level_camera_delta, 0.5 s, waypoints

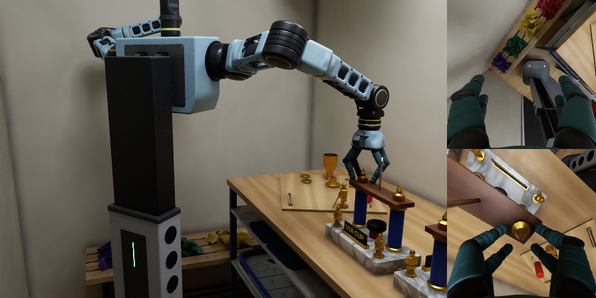R 395 352 1136, 0 100 1, -78 0 63, 41, tips 19 -29 131, 19 29 131, -19 23 131, -19 -23 131. L -202 115 1785, 0 100 0, 85 0 -53, 112, tips 19 66 131, 19 -66 131, -19 -66 131, -19 66 131. Base. Camera 534, 0 23 97, 100 1 0

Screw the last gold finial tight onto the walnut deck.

R500501500500500500493t500504500i500499501m500502500r500498500 L500500500500500500500 B500500500
